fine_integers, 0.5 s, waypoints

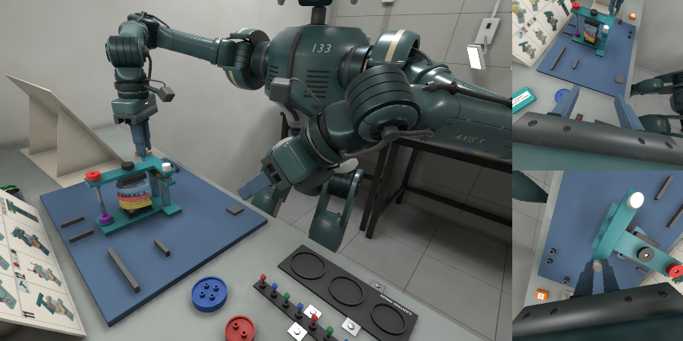R 449 -219 1004, 0 0 -100, 85 53 0, 17. L 461 137 1042, 0 -71 -71, -100 0 0, 64. Base. Camera 759 342 1249, -72 -52 -46, -60 80 3
44895,-21918,100360,15224,27469,-20,1650,46088,13719,104175,17578,-17641,7321,6419,0,0,0

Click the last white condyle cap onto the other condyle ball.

44890,-21913,100131,15219,27463,-5,3171,46093,13711,104166,17577,-17638,7318,6419,-11,-20,-1
